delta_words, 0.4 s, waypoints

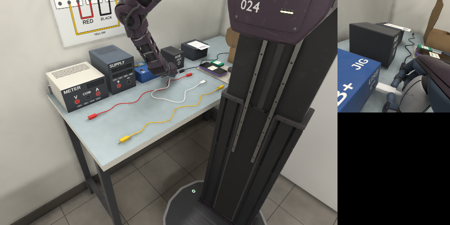R -3 523 963, -19 84 50, 76 -20 62, 3, tips 14 27 90, 16 48 92, 6 37 54, -9 35 49, -18 34 45. Base. Camera 1322, 1 62 78, 100 -2 0

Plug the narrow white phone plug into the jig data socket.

R left 2 away 2 tipaway 0 close 3t501504498i500494497m500500501r500500500l500501499 B500500500
